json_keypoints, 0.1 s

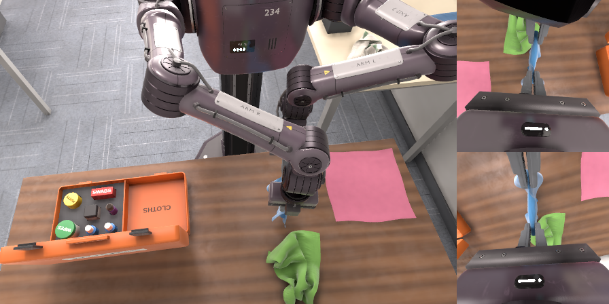R 501 39 154, -6 1 -100, 21 98 -1, 9. L 414 58 157, 55 -12 -82, -21 -98 0, 4. Base. Camera 770 -135 939, -50 5 -86, 12 99 -2
{"right": {"points": [507.8, 37.8, 274.1, 497.5, 24.3, 154.4, 503.6, 52.9, 154.2]}, "left": {"points": [347.7, 71.9, 255.8, 411.5, 46.1, 156.8, 416.5, 69.2, 156.8]}, "base": [0.0, 0.0, 0.000]}

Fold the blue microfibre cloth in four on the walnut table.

{"right": {"points": [513.8, 36.3, 273.7, 498.6, 26.5, 154.4, 503.7, 50.7, 154.3]}, "left": {"points": [350.8, 71.6, 264.5, 413.0, 45.1, 164.6, 418.4, 69.7, 164.6]}}
